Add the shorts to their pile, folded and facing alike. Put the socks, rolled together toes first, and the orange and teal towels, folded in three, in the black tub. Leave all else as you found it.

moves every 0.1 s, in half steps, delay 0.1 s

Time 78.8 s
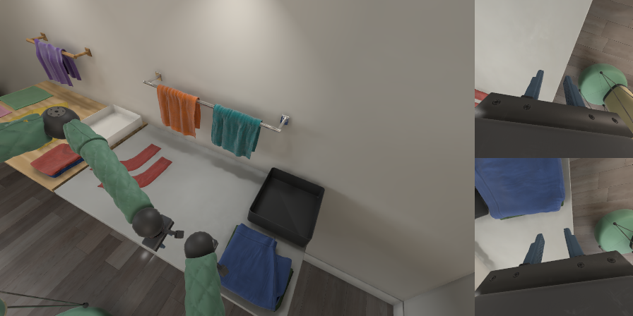C544 R491714328508598519460521411040e498629196 L450713346508598520461521411040e348631413

hold
hold
hold
R496494501500498500500 L486498508500496500500
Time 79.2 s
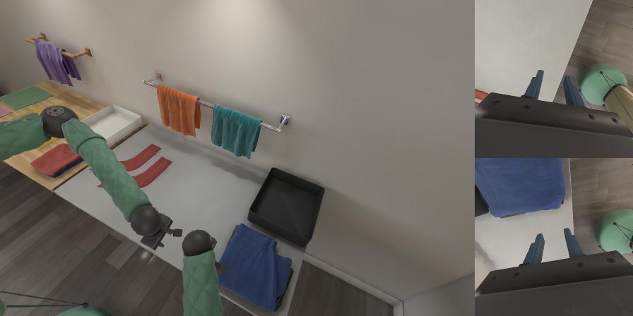C544 R490713329508598519461521410040e498629196 L449713347508598519461521410040e348631413

R489490505497494500500 L471496522497490500500
R483486511497490500500 L454496539496484499500
R480484514494488500500 L441498551496478499500
R480484517494486500500 L430498559494474500500
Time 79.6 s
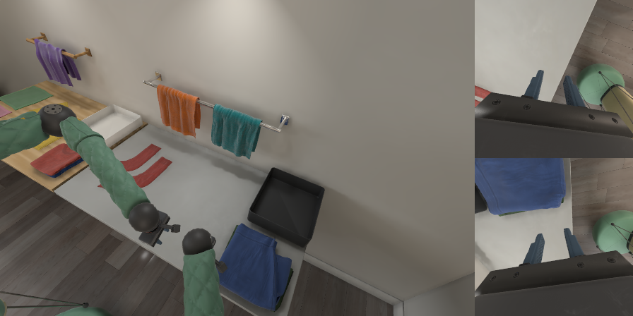C544 R489712330507598518464519409040e499629198 L444713351507598518467520408040e343631417

R477482519494482500503 L422498566494470500500
R476482518493482501500 L418500571493468498500
R476480518493482501500 L418502571492468500503
R476482518493482501500 L419502569492468500500
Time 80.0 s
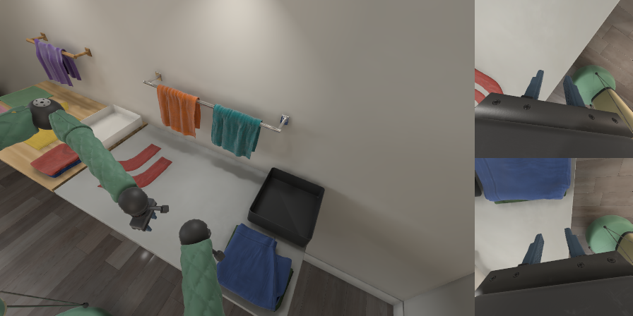C544 R484709334505599514475515404043e501628204 L429714364505599515486516402040e325633427

R474484519494482500500 L421502571494468500500
R474484519494482500500 L424502568494468500500
R476484521493482501500 L421504568493468501500e409508527
R476486521493482501500 L421504568492468500500e408508522
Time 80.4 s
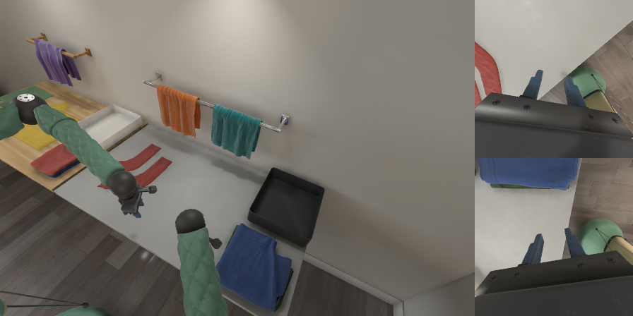C544 R480706338503599510487511401043e504627211 L413715379502599511509511401043e304635435

R474488519493482501500 L422504569493468498500
R474488519494482500500 L424506568494468500500
R474488522494482500503 L425506566494470500500
R474492522493484501500 L425504566493468501500
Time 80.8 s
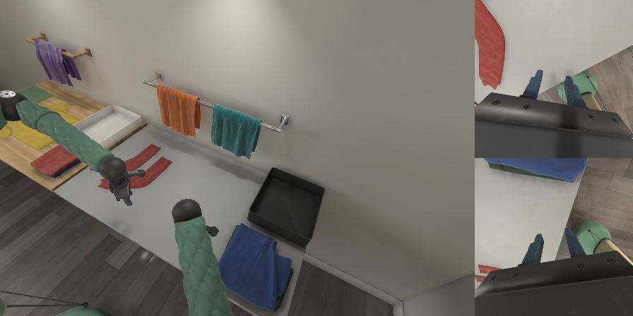C544 R475704342501600506500506400043e506626219 L397716393501600506532505405043e283637440

R476494521493482501500e512490558 L425506569492468500500e409508504
R474496519494480500500 L427506568494468500500
R474494522496480499500 L425508569497468500500
R473496521497478500500 L427508565499466499500
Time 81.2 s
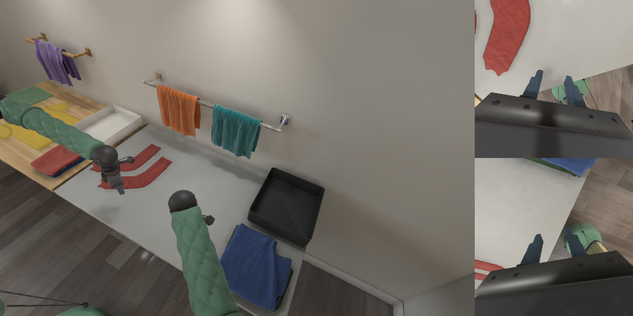C544 R470703347500600501514501401046e508625228 L382718408500600501552501415043e263638440

R474496522500476500500 L427512565500466500500
R474498522500474500503 L429514565500466500500e432506490
R474498522500474500500 L429514565500466500500e437504489
R473498524500476500500 L429516565500466500500e435506487
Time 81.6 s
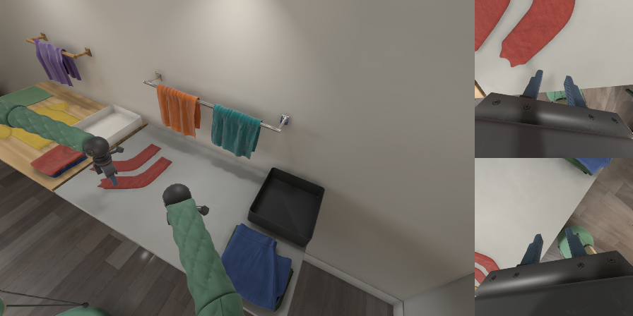C544 R465703352500600500530500405046e509624235 L367721421500600500571500430043e245639439

R473498524500476500500 L428522567500464500500e437508486
R473494524500474500500 L432522565500466500500
R473496524500474500500 L429524565501466501500
R473498524500476500500 L431526564501466501500
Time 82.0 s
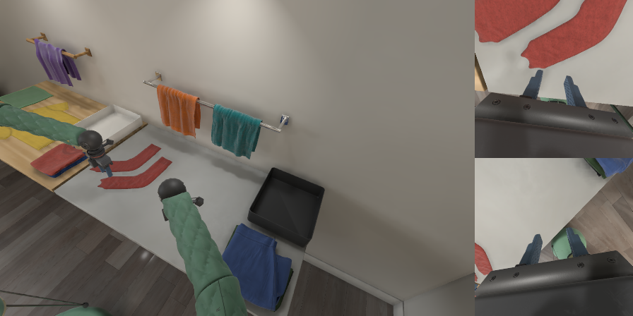C544 R460703357500600500547500412049e510624243 L353725435500600500587500450043e230639435

R471498525500476500504 L431528564501464499500
R471496525500474500500 L431530567501464499500
R471496525500474500505 L434530564500466500500e468510487
R474496525500474500500 L432532565500466500500e472506488
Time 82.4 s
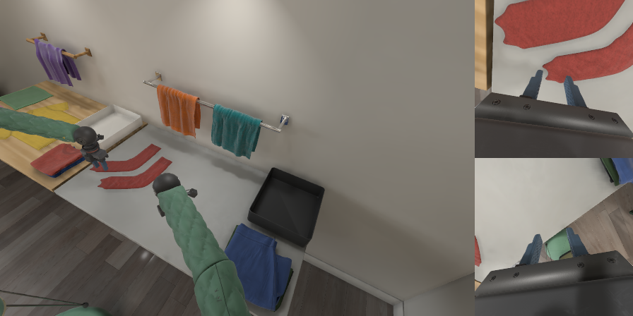C544 R454703362500600499562499422049e510624251 L339731449500600500596500473043e218642431

R474496525503476500506 L437530561500466500500
R475496524503478500500e498492547 L442528555500468500500
R478496518500480500500e498492544 L450524549503474500500
R483496514500486500500 L463518536503480500500
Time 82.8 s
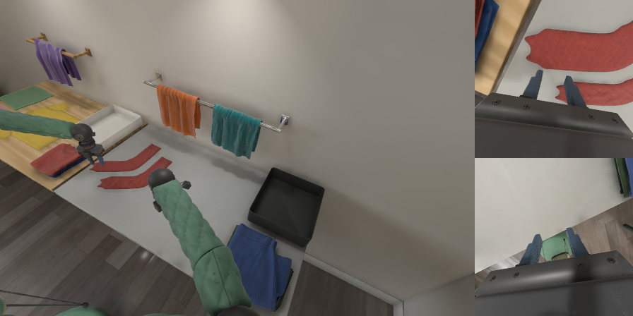C544 R450703367500600500574500432049e510623259 L328738461500600499600500495043e211643428

R487500507500490500500 L473514524500486500500
R493496504 L486502514500492500500
R499498499500498500500
R500498497
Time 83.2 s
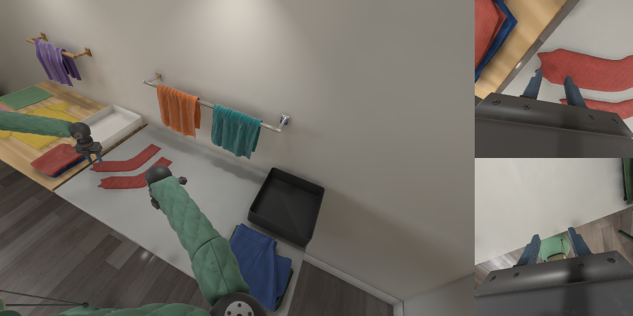C544 R447703370500600500580500440055e509622263 L320742468500600500600500509043e208644426

hold
hold
hold
L500498497
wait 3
L503508500
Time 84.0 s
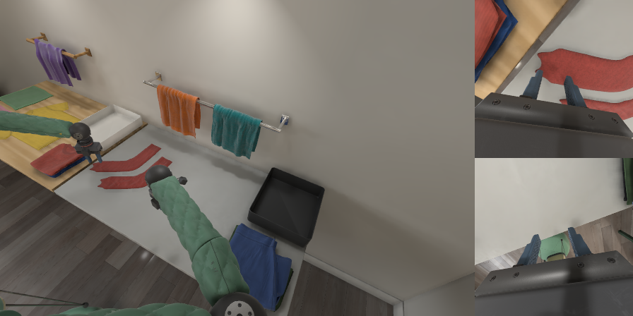C544 R447703370500600500580500440055e509622263 L320742468500600500600500509043e208644426

L504518501
L506524500
L504526501
L503526500
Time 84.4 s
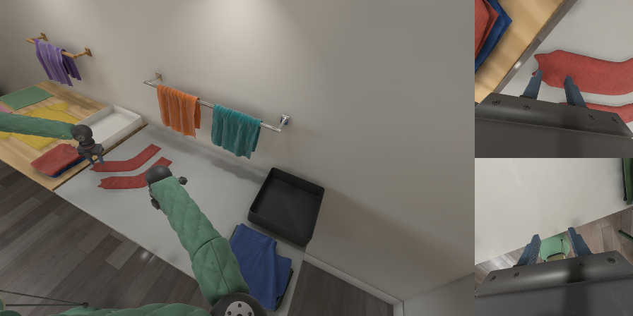C544 R447703370500600500580500440055e509622263 L322746468500600500600500509043e209646427

L503522500
L503512500
L501502499
hold
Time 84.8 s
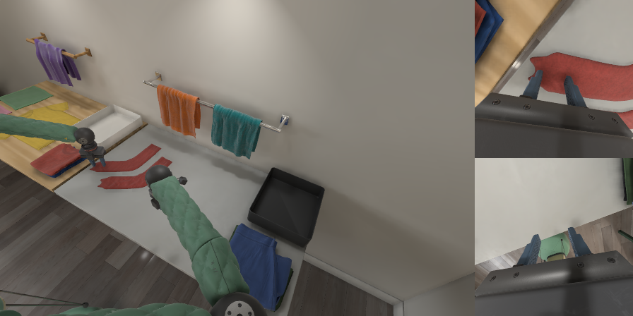C544 R447703370500600500580500440055e509622263 L322750469500600500600500509043e211648427

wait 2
L499500499
L499502499
L499504499
L499504499
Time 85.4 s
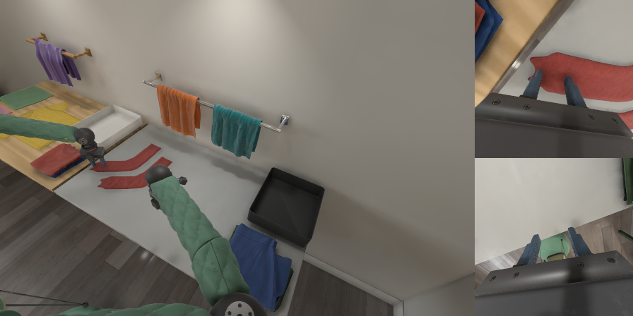C544 R447703370500600500580500440055e509622263 L322751469500600500600500509043e211648427

L499504499
L499502499
L499502499
L499504499
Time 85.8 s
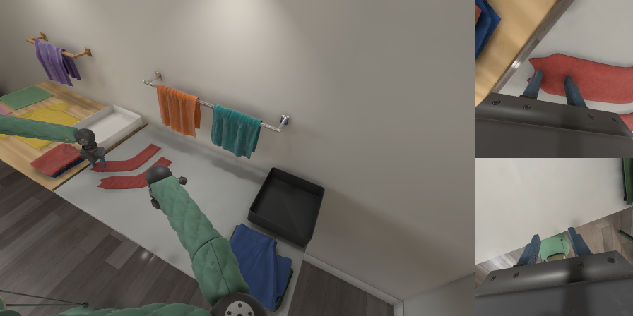C544 R447703370500600500580500440055e509622263 L322752469500600500600500509043e212649427

L500504497
L499504499500500500490
L499504499500500500490
hold
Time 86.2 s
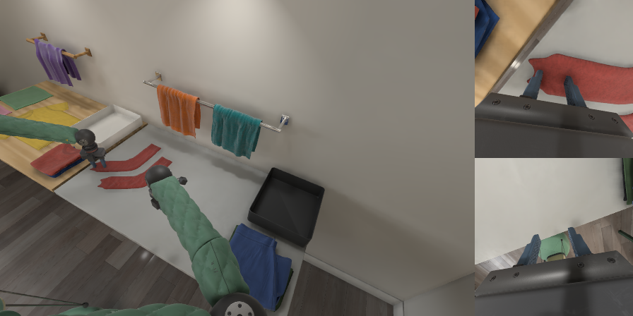C544 R447703370500600500580500440055e509622263 L322752469500600500600500509040e212649427

hold
L497502497500500500490
L497502497500500500490
L497504497500500500490
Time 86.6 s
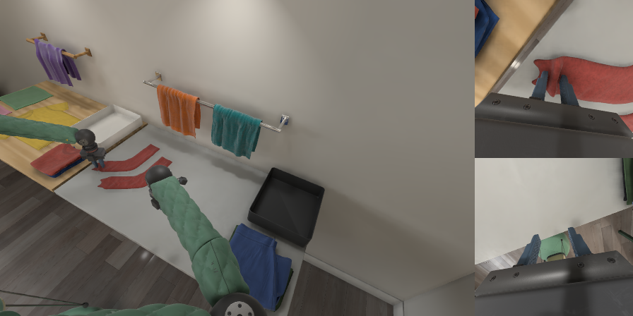C544 R447703370500600500580500440055e509622263 L322752469500600500600500509024e212649427

hold
L497502497
hold
L499502499500500500493
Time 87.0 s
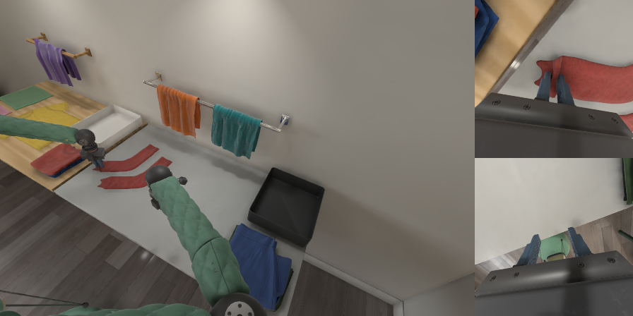C544 R447703370500600500580500440055e509622263 L322752469501600500600499509014e212649427

L499502499500500500493
hold
L497504497499500501495
hold
L497502497
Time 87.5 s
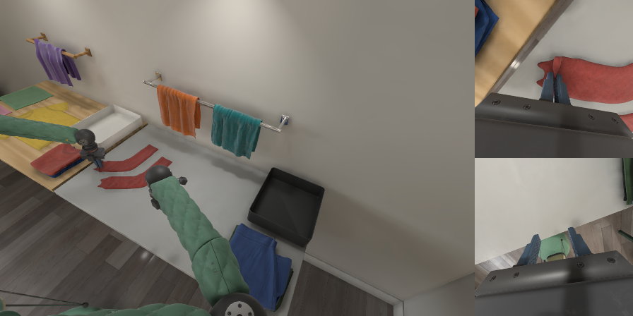C544 R447703370500600500580500440055e509622263 L322752469500600500600500509005e212649427

hold
hold
L500492497
L504480499
L508460500
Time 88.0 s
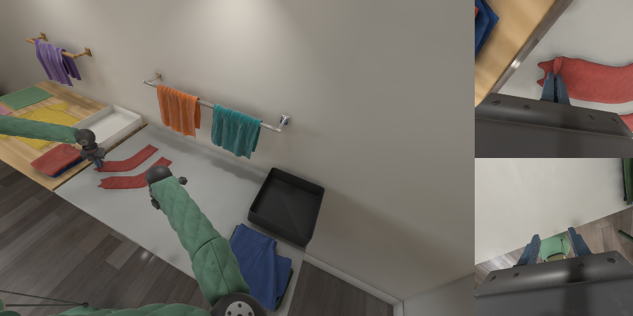C544 R447703370500600500580500440055e509622263 L322752469500600500600500509003e212649427

L513446499
L517434500503498500500
L523428500
L527426502
